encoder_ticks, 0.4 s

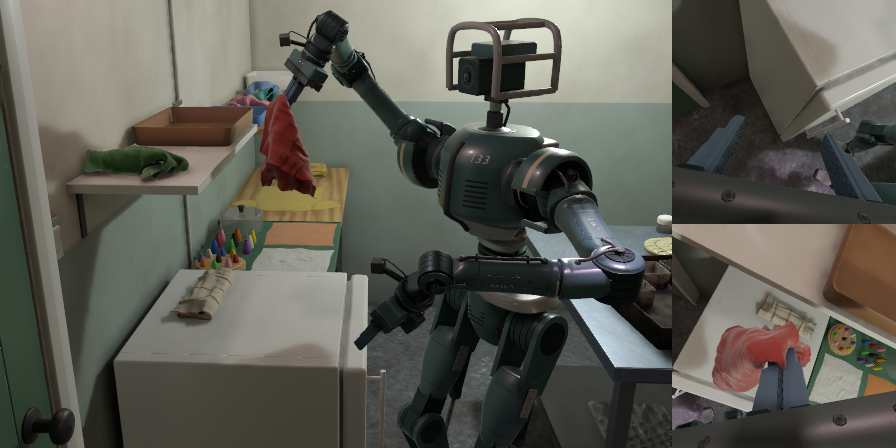R joints 151 41 -109 94 102 -106 37, 444 -269 545, 44 -31 -84, 2 -93 36, 2. L joints 66 63 -71 103 102 -58 -39, 489 205 167, 20 -58 -79, -94 -33 0, 78. Torso joints 468. Base. Camera 1119 1154 773, -47 -82 -32, -87 50 0
3761,2518,811,3117,3209,842,2465,2,2804,2761,1235,3215,3210,1383,1603,78,468,0,0,2048

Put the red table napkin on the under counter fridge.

3728,2467,834,3083,3210,871,2448,0,2804,2761,1235,3215,3210,1383,1603,78,468,0,0,2004
